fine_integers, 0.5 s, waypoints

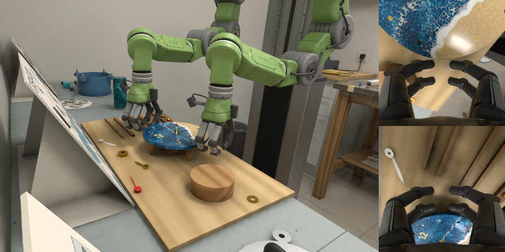R 536 -32 46, 0 0 -100, -91 -41 0, 25, tips 18 -21 131, 18 20 131, -18 20 131, -18 -20 130. L 433 198 46, 0 0 -100, -91 -41 0, 24, tips 19 20 130, 18 -20 131, -18 -20 130, -18 20 130. Base. Camera 851 661 340, -54 -76 -35, -83 56 6
53640,-3196,4622,-26338,17100,83,2503,1842,-2056,13108,1842,2046,13053,-1842,2013,13084,-1842,-2037,13043,43309,19775,4558,-26365,17054,38,2436,1877,2003,13023,1842,-2033,13099,-1842,-2018,13020,-1842,2001,13022,0,0,0

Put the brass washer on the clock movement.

53636,-3200,4611,-26336,17100,88,2504,1842,-2064,13107,1842,2112,13099,-1842,2018,13103,-1842,-2051,13119,44667,30013,6640,-26738,16410,22,2827,1877,2203,13023,1842,-2233,12999,-1842,-2218,13020,-1842,2200,13022,-14,-1,0
